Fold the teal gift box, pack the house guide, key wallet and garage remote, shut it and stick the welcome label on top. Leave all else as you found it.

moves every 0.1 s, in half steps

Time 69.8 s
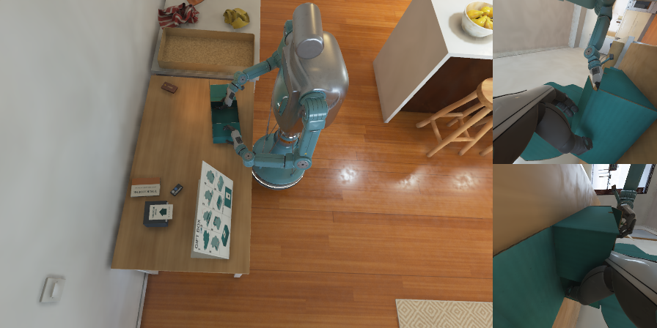C566 R484880516425565495506500400000t514539624i522550625m505553625e577835577 L499864457437564544512564424055t515488625i521418625m504418626e598834409

L498530534448490506500t500499500i501500501m500501500
L496530520448490508500t500496499i500503500
L492530508460490510500t500493499i500506499m500503499
L492530502468494506500i500506499
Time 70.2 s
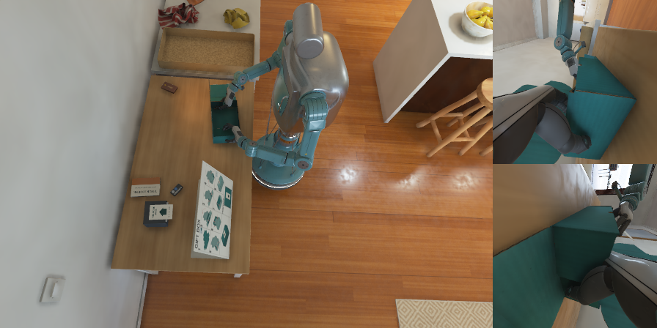C566 R484880516424565495506500400000t514539624i522550625m505553625e577835577 L499871460430570517514536408048t515484624i521420625m504420625e600833408

L490524498472498500500t501495500i500505500m500503500
L488520494476500496500t501495500i500504500m500503500
L488518492478500496500i500504500
L488518492476500496500t500496500i500505500m500503500
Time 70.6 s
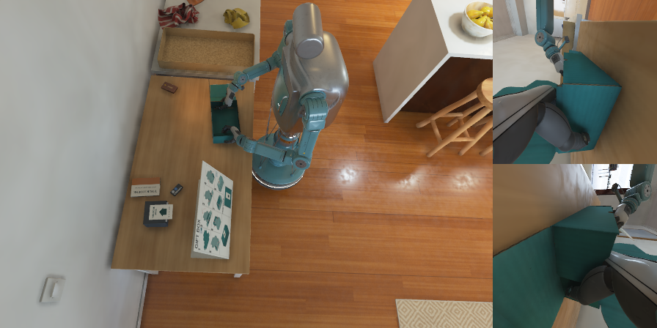C566 R484880516425565495506500400000t514539624i522550625m505553625e577835577 L497875459432573504515519403040t515479624i521424625m504424625e598834410

L488516494476500496500t500497500i500505500
R500514500 L488514494478500496500t500496500i500506500m500503500
R500508500 L490512492482500496500t500495499i500506499m500504499
R500504500 L492510488492504498500t500494499i500507500m500504500
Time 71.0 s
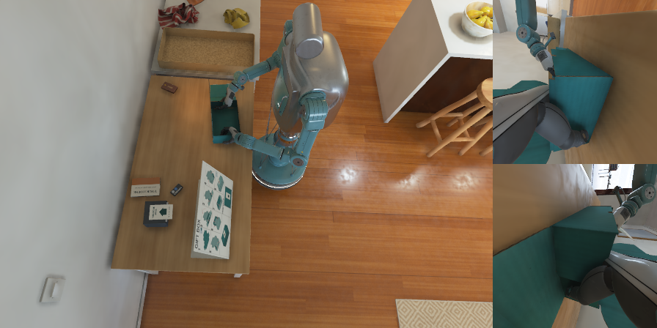C566 R484879516425566495506500400000t514539624i522551626m505553625e577835577 L495877457433574494514505401031t515474623i521427625m504428624e595835413

R500500500 L492508482504510500500t500493499i500508499m500504500
R500498500 L494504482512514502500t500494499i500509499m500503500
L498502486518518504500t501493498i500510498m500504499
L500498490520520504500t501493498i500511498m500505499
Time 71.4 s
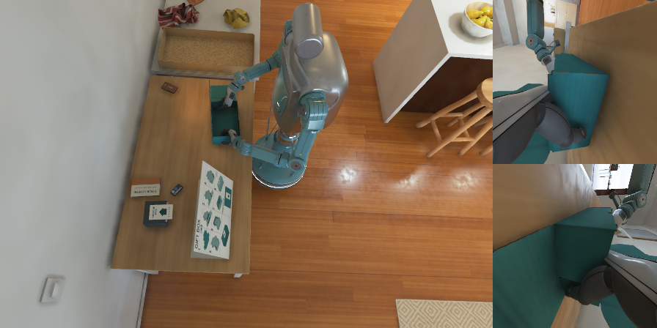C566 R484879516424565495506500400000t514539624i522550625m505553626e577835577 L494877455432573509503515401024t516469623i521430625m504432624e591832405

L500498490520518504500t501492498i500511498
R498502502 L500500492514512504500t500490498
Lt500487497i500510498m500503500
L502502496504504502500t500485496i500511498
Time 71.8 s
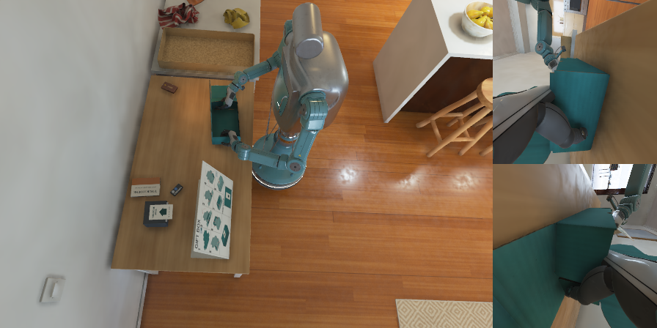C566 R484879516424565495506500400000t514539624i522550625m505554626e578835577 L494876455432572517498521402022t516470623i521432625m504434625e589830403

Lt501483495i499512497m500504499
L500502496t501482495i499513497
Lt501481494i499514496m500505499
L500506496t501480494
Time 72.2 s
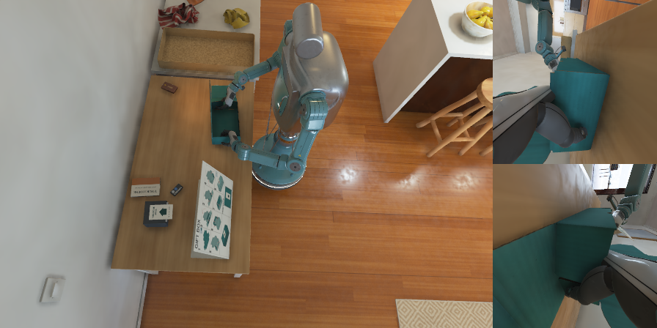C566 R484879516424565495506500400000t514539624i522550625m505554626e578835577 L494877455433572517498522402020t516470623i521433626m504435625e589830402

L500514496t501479493i500514496
L500518496
R496502502 L502524496t502477492i499515495m501505498
L502526496502506504500t502478492i499516494m501506497
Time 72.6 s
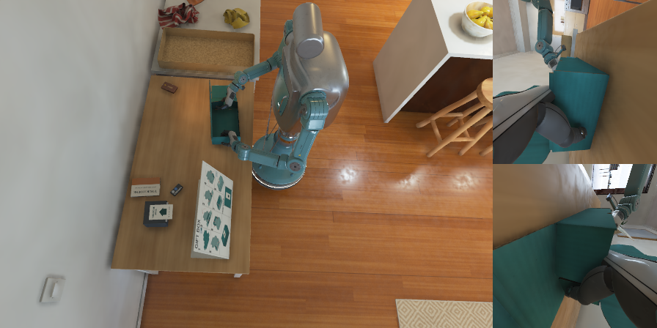C566 R484879516425566496506500400000t514539624i522550625m505554626e578835577 L494877455433572517499522402019t515469623i521435625m504436624e589830403

L502530496
L502530496t503476491i499516494m500506497
L502532496
Ri497482491m500489494 Lt503475490i499516494m500506498
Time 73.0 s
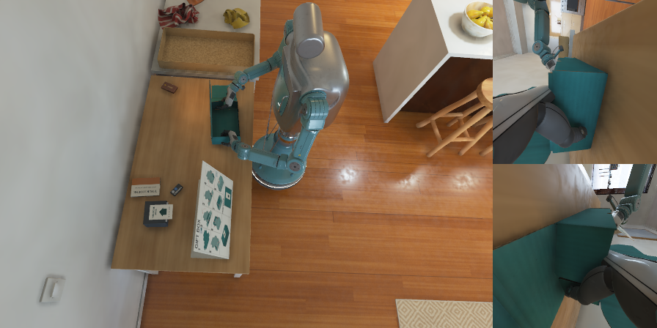C566 R485879516425566496506500400000t514539624i522550625m505554626e578835577 L494877455432571516497519402017t516469623i521436625m504438623e588830402

L502532496
L504520496
L504506496
L504498498
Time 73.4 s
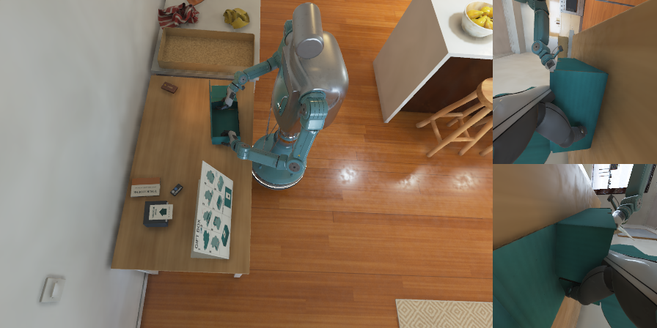C566 R484879516425566496506500400000t514539624i520550625m505553626e578835577 L494877455434573515498519402016t516468623i521436624m504438624e588830402

L502494498
L502500500502504508500
L502512502496498506500
L502518504492492502500
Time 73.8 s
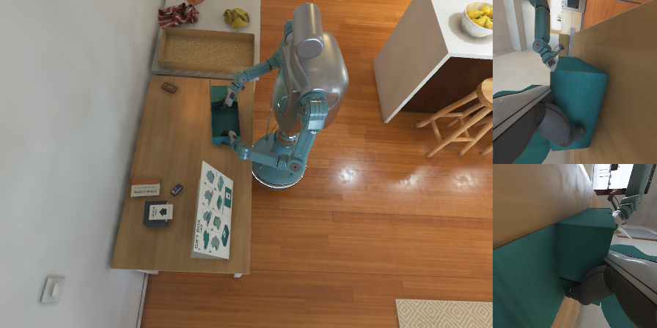C566 R484879516424565495506500400000t514539624i520550625m505553625e578835577 L494877455433573513501518402013t515466622i521438624m504438624e589830402

L502522506488490500500
L502522508486488500500t504476491i499516495m500508498
L504522510484488502500t503478491m500506498
L504520512486490504500t504478491m500505498
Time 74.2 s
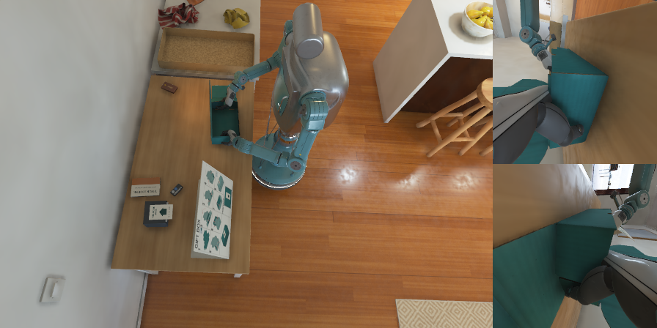C566 R484879516425566496506500400000t514539624i520550625m505553625e578835577 L494878454434575498511507401004t513462622i520444623m504442622e591832405

L504518510490494504500m500504499
hold
L504518506498500502500
hold
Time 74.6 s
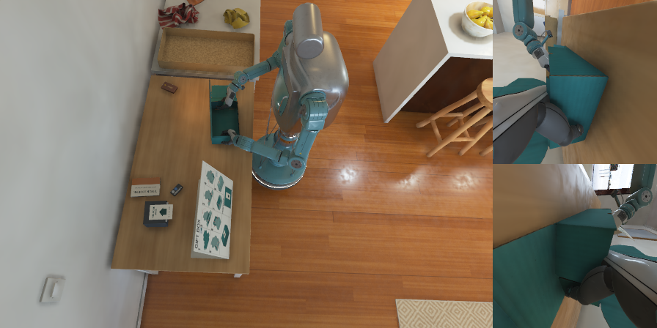C566 R484879516425566495506500400000t514539624i520550625m505553625e577835577 L494878455434575494514504401004t512462622i520444623m504443623e592833408

hold
L504506504508508504500
L504496502518518504500t505483494i501508497m500502499
L504492498526524506500t504485495i501505498m500501500e482478454
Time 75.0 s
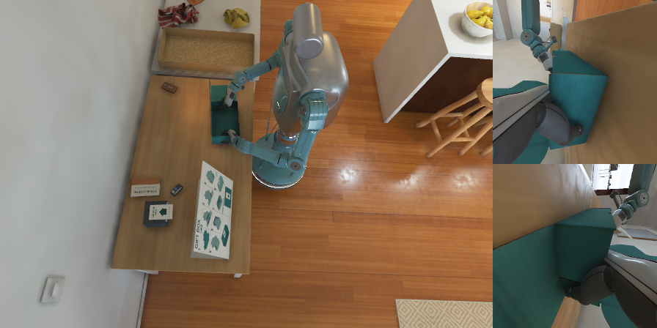C566 R484879516425565495506500400000t514539624i520550625m505553625e577835577 L494878455433574504507511401005t513463622i521445623m504443623e591831404

L504494496530526508500t504487496i500504499m501500500e484484470
L502502496522520508500t503488496i500503499
L500514498512512506500t501488496i500502499m500499500
L502520500504506504500t501489497
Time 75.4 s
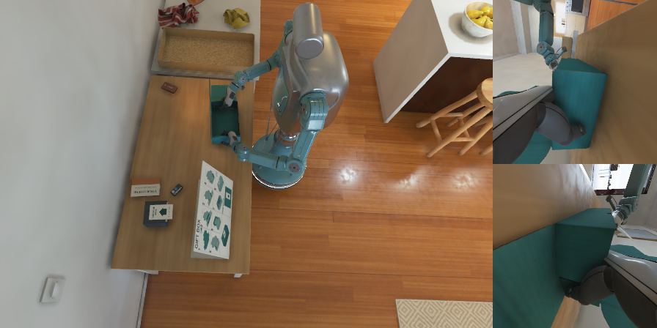C566 R484879517425565495506500400000t514539624i520550625m505553625e577835578 L494877455433572519498523403008t515465623i521444623m505442623e588829401

L502524500500504504500t500489496i500501499
L504526498t501490497i500502499
L504528498
L504530500t502491497
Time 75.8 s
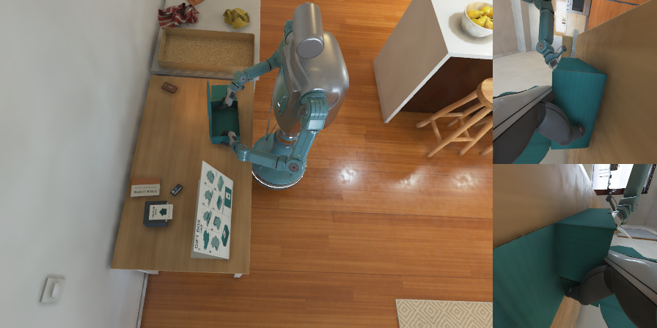C566 R484879517424565495506500400000t514539624i520550625m505553625e577835577 L494878455434573518499523403008t514465623i521444623m504441623e587829401

hold
hold
L504514498504508508500t502493498i500501500
L504504498506508508500t500498499
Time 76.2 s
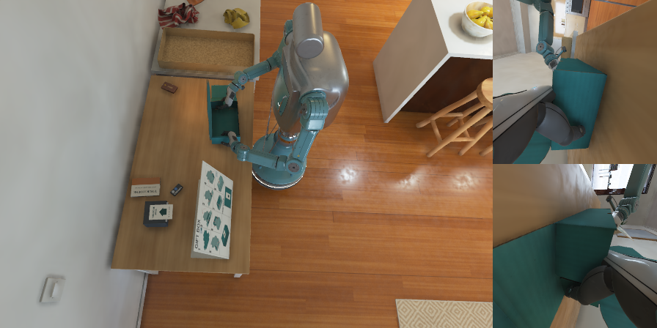C566 R484879517424565495506500400000t513539624i520550625m505553625e578835577 L494877455435573519498523403008t514466623i521443624m504441623e587829400

Rt504528486i499483491 L502502498506508508500t500501500i500499500m500499500
L502502498t500501500m500498500
Lt500501500i500499500m500498500
L504500498t500501500i500499500m500497500
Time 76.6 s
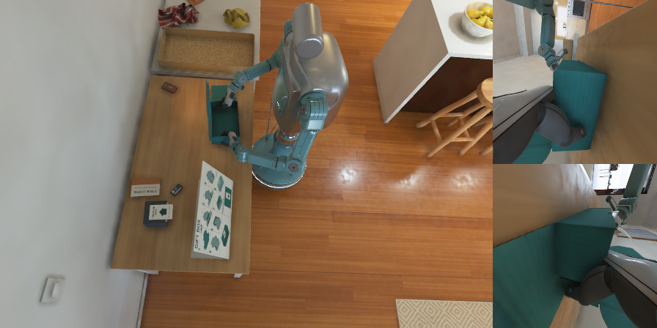C566 R484879516424565495506500400000t513539624i521550625m505553625e577835577 L494877455434572522495525403014t515469623i521440624m504439624e587829401

L506484498496498504500t500505500i500494500m500494501
L510460502490492500500t500510500i500489500m500491501
L526432510486488492500t500509501i499488500m500492501e524488476
L542416514482484484500i499490500e528494488
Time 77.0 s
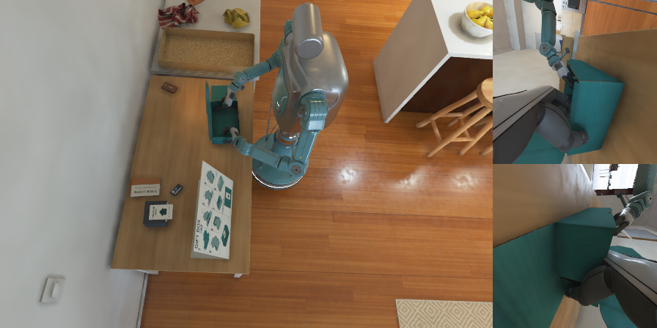C566 R484879516424565495507500400000t513539624i521550625m505553625e577835577 L498867456436576511502516401034t514478624i521427625m504430625e590827397

L544426510484484484500m500497501e522500498
L536446506488488486500t501500500i500501500e512502504
L522472504494494490500i500504501
L508490502
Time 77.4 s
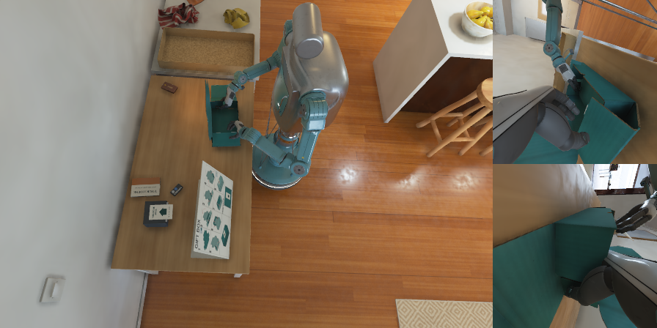C566 R484879516424565495506500400000t513539624i521550625m505553625e577834578 L505857456442582500511508401037t515479624i521426625m504428626e594828397

hold
Ri499484492
L498500500502500500500t500502500i500499500m500498500
R500502498500500500500 L498500490514500502500t500507500i500493500m500493500
R500502498500502498500 L494502478532502502500t500513500i500488500m500488500
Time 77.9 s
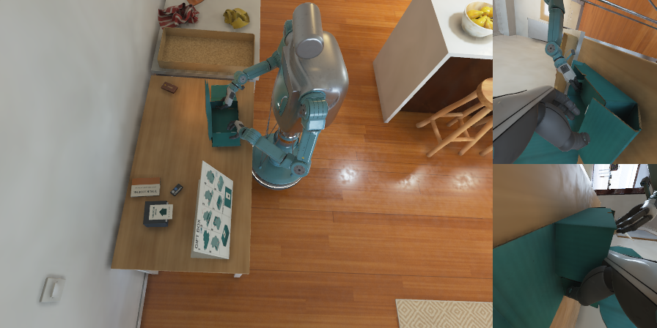C566 R484879516425566495506500400000t513539624i520551625m505553625e577834577 L505857456442581504511512401041t515481624i521425626m504425626e594827396

R500502496500502496500t505528487i500482492m499490494 L492504464548502502500t500512500i500488500m500488500e526490482
R500502496500502496500 L488502456556500504500e534514520
R500502498500502496500 L486502456562500504500e524528548
R500502498500504496500m501492495 L484504452570500503500e500530556
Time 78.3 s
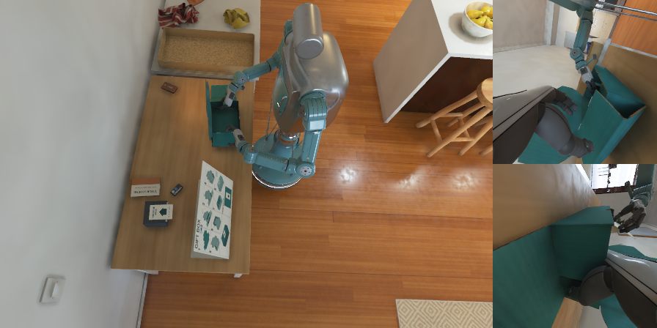C566 R484879516427568496505500400000t512539624i520551625m503552625e577835576 L503857448441573535509549413064t515492624i521414626m504414626e600828398

R498502496502504496500 L484510450572500505500
L486526468560500506500
L490542494540500504500
L492540518518500502500
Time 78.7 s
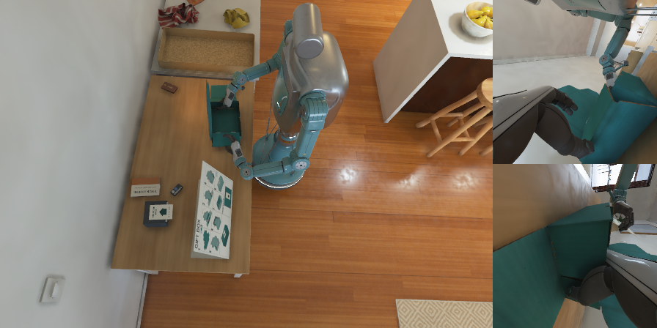C566 R484879515428570498503501400000t512539624i520551625m503553625e577836574 L500862443439549562507581442064t515493624i521413626m504413626e592833409

L494526532498500498500t500496500i500502500m500503500
L496500546470504492500t500495500i500504500m500505500
L496482554454504490500
L496488554464496498500t500499500i500499500m500501500
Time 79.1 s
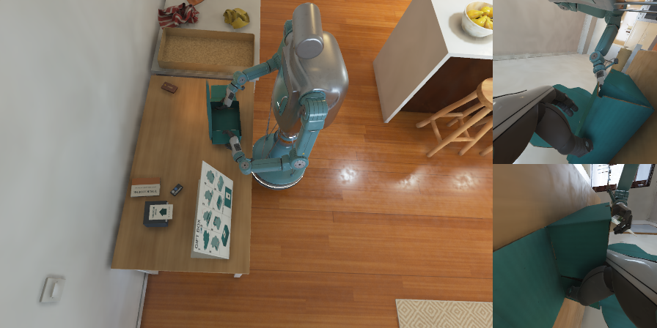C566 R484879515428570498503501400000t512539624i520551625m503553625e577836574 L499863451442561554509571430058t515490624i521417626m504417626e594833408

L498508548476490508500t500494500i500502500m500501500
L500524540464490510500t501488499i500506499m500503499
L500530530448490508500t502486499i500508499m500504499e514494482
L496528516452490510500t502487498i500507499m500504499
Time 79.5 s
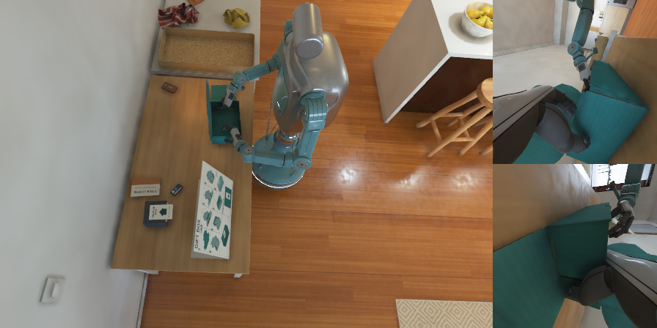C566 R484879515428570498503501400000t512539624i520551625m503552624e577836574 L498868459435570531511549413045t514481624i521422625m504420625e598833408

L494528508464494512500t501504501i500502501m500502501
Rt504528487i499481491m502493497 L492528504472498506500t501502501m500500501
L490524500474498500500t501495500i500504500m500501500
R502502500 L490520494476498496500t501481496i500511498m500505498
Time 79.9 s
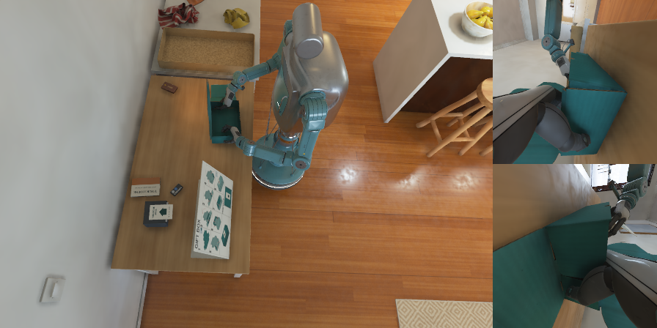C566 R484879516428570498503501400000t513539624i522551626m505552625e577836574 L496873459431571512512527405042t515480624i521424626m504422625e597833408

R502502500i497484492m500492495 L490516492478500496500t502472492i500517496m500508498
L490514494478500496500i500515496m500507498
Rt502528487i496485493 L492514496478500496500t503480494i500515496m500509499
L492512496480500496500i500513496m500508499
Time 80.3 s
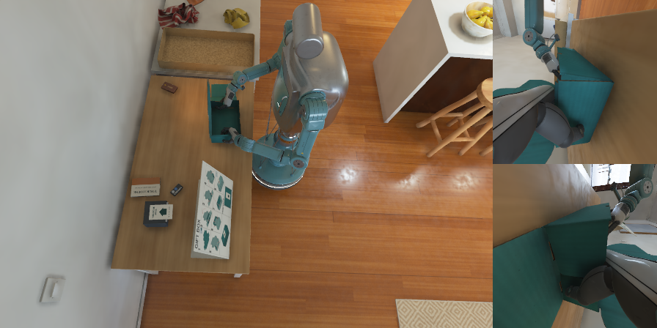C566 R484879516428569498503501400000t515539624i526550625m504551624e577836574 L495876457432574499513511401013t515462620i521437623m504431623e595834410

Ri494488494m501494497 L490514496484502498500t503485496i499513497m500507500
Ri493490496 L490516490496508498500t502486495i499512496m500505499
Rt501529486i494487494 L494516486506512498500t503485495i499513496m500505499
Rt501526487i497480491 L496514486t503485495i500514496m500505499
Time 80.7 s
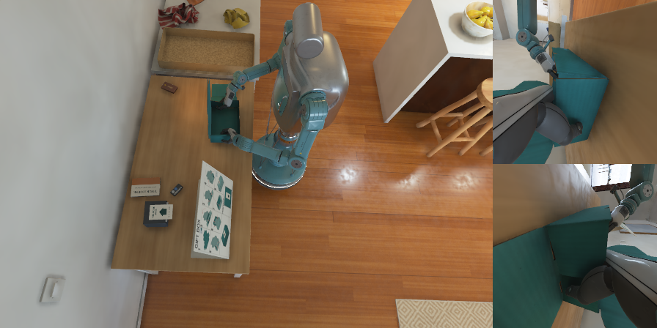C566 R484879516428569498503501400000t514541624i522553626m505552624e578836574 L493876455432574500508507401004t514458620i520440623m504437623e592833408

Ri497479490m500492496
Rt502525488i499477489 Lt504488496i500516495m500507498
Ri498479489 Lt503491497i500512496m500506498
Ri497480490 L498514494t503494498i500509497m500504498
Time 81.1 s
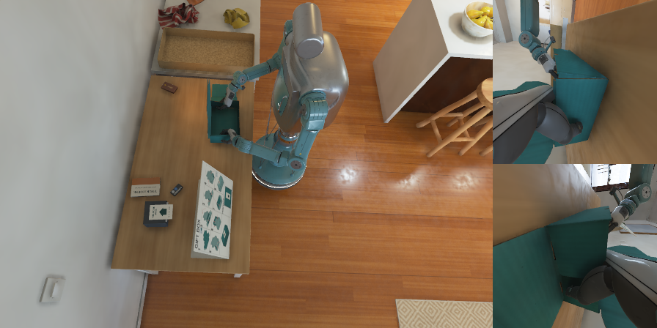C566 R484879516428570498503501400000t514540624i521552626m504552624e577836574 L493876455432574501507508401004t514458621i521440624m504438624e591833407

L498514496502504498500t503490496i500513495m500506498
Rt502527487i497481491m500493497 L498512498508516500500t504486494i499516494m501507497
L498508500516526500500
L498506498520526500500t504484494i499516494m500507497
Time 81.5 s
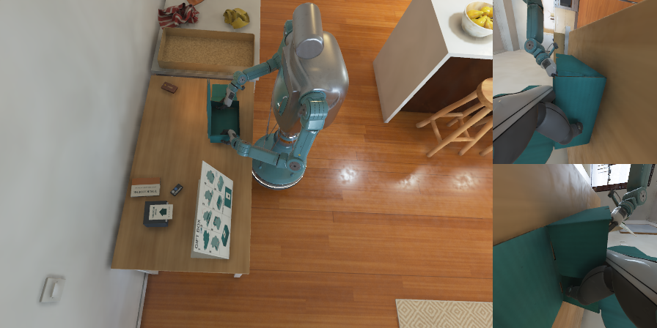C566 R484879516428570498503501400000t514540624i522552626m504552625e577836574 L493876455433573512497514401004t514459621i520441624m505439623e588831403

L498504498518520502500
Ri498480490m501494497 L498504500512510502500
hold
hold
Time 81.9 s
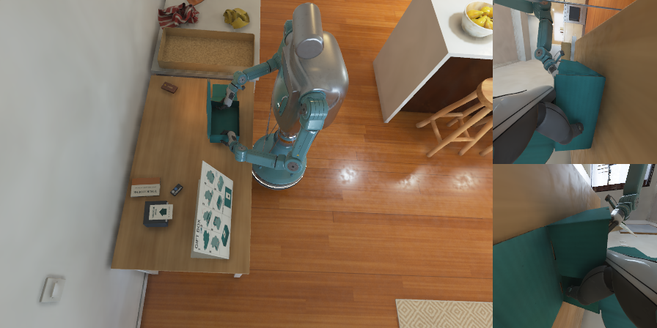C566 R484879516428570498503501400000t514540624i521552626m504552625e578836574 L493876455433571523490522403004t514460621i520442624m504440623e586830403

hold
hold
L500506502
L500512502
Rt501526487i498479490 L500520502
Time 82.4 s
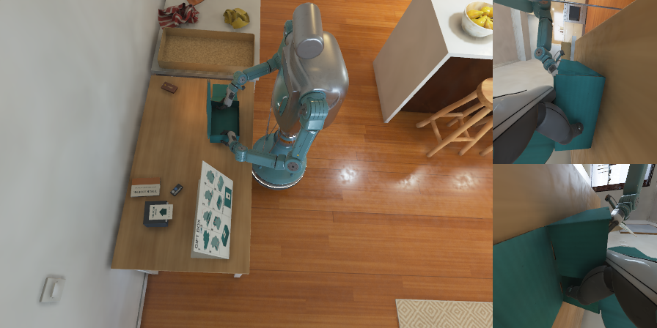C566 R484879516428570498503501400000t514540624i521552626m504552625e578836574 L493876455433571523490522403004t514460621i520442624m504440623e586830403

L500524500
L502530500t504480491i500514494m501504498
L502532500
L500534500
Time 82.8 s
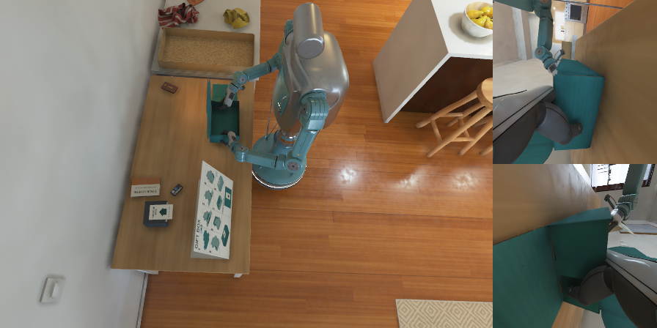C566 R484879516428570498503501400000t514540623i521552626m504552625e578836574 L493877455433571523491523403003t513459621i520442624m504440623e586830403

L500536502
hold
hold
L502530500
L502516502
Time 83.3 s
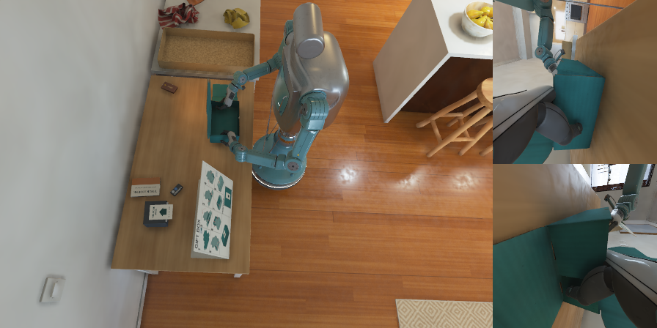C566 R484879516428570498503501400000t514540623i521552626m504552625e578836574 L493877455434571523492523403003t513459621i520442624m505440623e586830403

L500504502
L500500502
L500500502500506502500
L500508502498500502500
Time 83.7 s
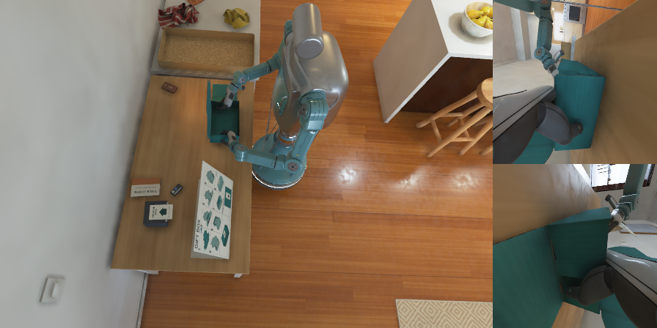C566 R484879516428570498503501400000t514540623i521552626m504552624e578836574 L493876455434572522490521403004t514459621i520442624m505440623e586830403

L502516504494496500500
L502522506488492498500
L502526508484488498500
L502528508482486498500
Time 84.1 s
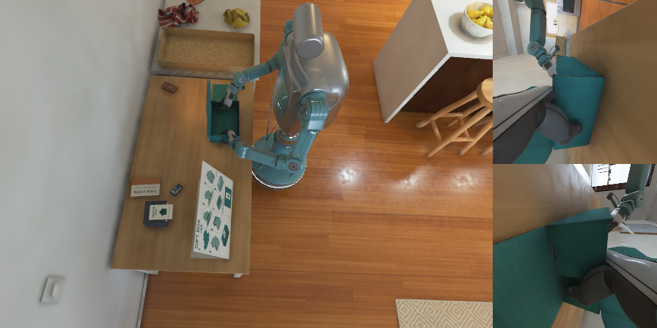C566 R484879516428570498503501400000t514540623i521552626m504552624e578836574 L492877455432573512497514401003t513458621i520441624m505439623e587830403

L502530508484486496500
L502530506486490496500
L502528506490494498500
Rt500526488m500495498
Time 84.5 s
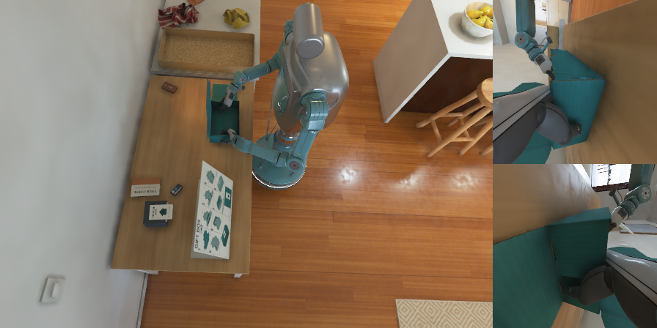C566 R484879516428570498503501400000t514540623i521552626m504552624e578836574 L493877456432573500506505400003t511459621i520442624m505440623e589832406

hold
hold
L500516502506510496500t507483493i500512495m500504499
L502506498516518496500t506486496i500510497m500502500
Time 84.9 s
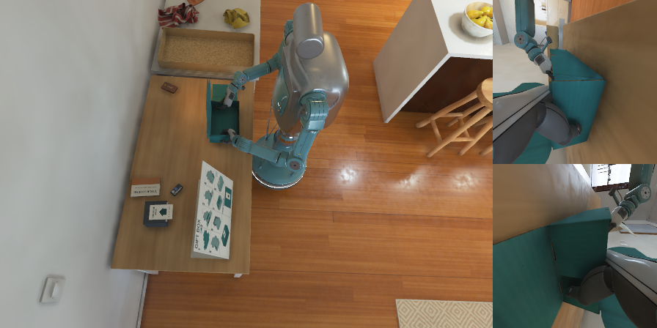C566 R484879516428570498503501400000t513540624i521552626m504552625e578836574 L493877456432573502504506400004t511460621i520442623m505440623e589831405

L500502496524524498500t506489496i500508497
L500500496526526502500t505490497i500507498m500501500
L500506498520520502500t504491498i500506498
L500516500512510502500t503492498m500501500
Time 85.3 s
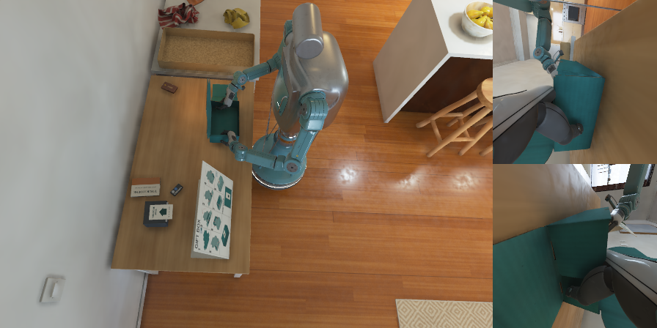C566 R484879516428570498503501400000t513540624i521552626m504552625e578836574 L493876456434571523490522403005t513461622i521442624m505440624e585829401

L500522500504504502500t503492498i500504499
L500526498t504492498m500499500
L500530498500504500500
L500532498t504493498
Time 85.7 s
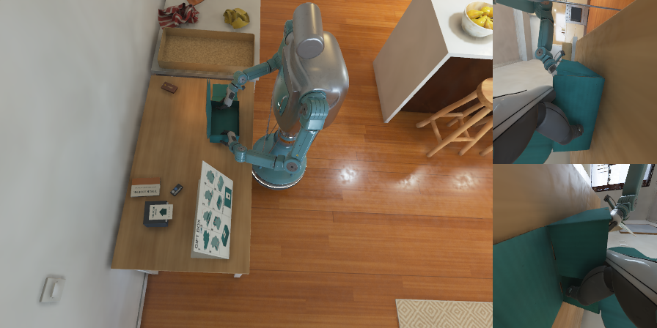C566 R484879516428570498503501400000t513540624i521552626m504552625e578836574 L493877456434572524490523403006t512462622i521442624m505439624e585829401

L500532498
L500532498
hold
L500530498498504506500
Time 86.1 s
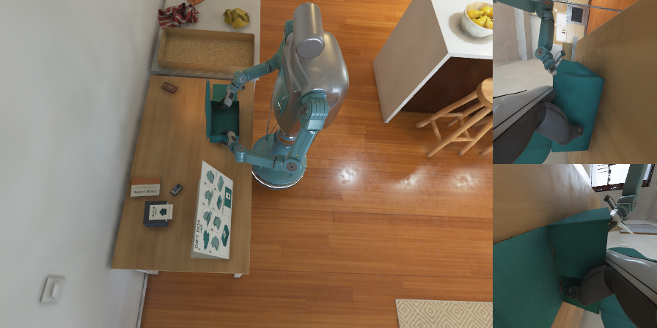C566 R484879516428569498503500400000t513540624i521552626m504552625e578836574 L493877456435572524490524403007t512462622i521442624m505439624e584829401

hold
hold
L500516498494498504500
L500502500488494504500t504492498m500501500
